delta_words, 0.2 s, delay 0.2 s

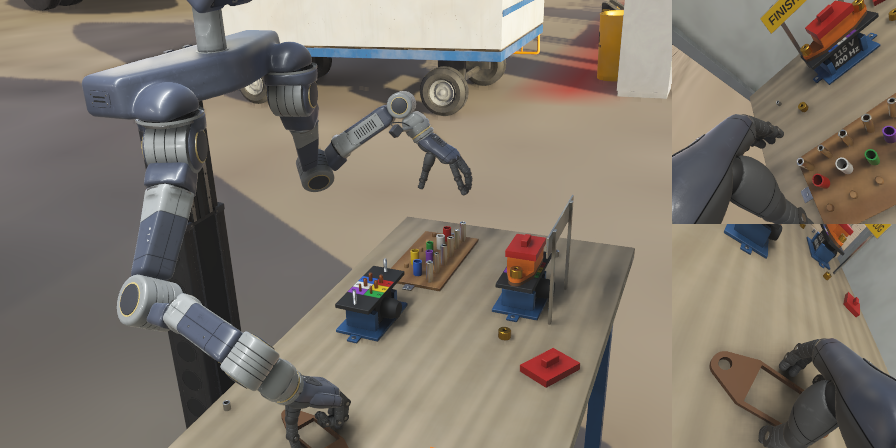R -90 804 962, 0 100 0, 78 0 63, 70, tips 15 4 124, 24 89 125, 6 89 125, -10 40 66, -21 39 60. L 229 660 1700, 0 100 0, -88 0 48, 96, tips 15 12 123, 21 -106 124, 4 -106 125, -13 -107 122, -28 -104 102. Base. Camera 1668, -3 40 92, 100 7 0

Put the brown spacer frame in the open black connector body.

R down 2 tipaway 0 close 24t500507500i500491500m500494500r500500500l500500500 L right 0 tipaway 0 B500500500
